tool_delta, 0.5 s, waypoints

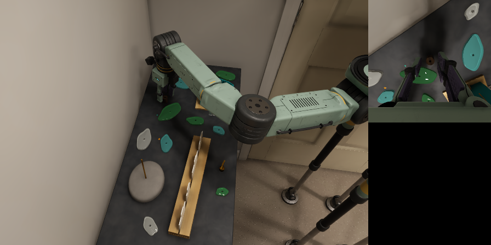R -72 798 735, -9 99 8, 63 0 78, 37. Camera 840, 0 80 60, 100 0 0

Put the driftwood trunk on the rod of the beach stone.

R498501511501486499480
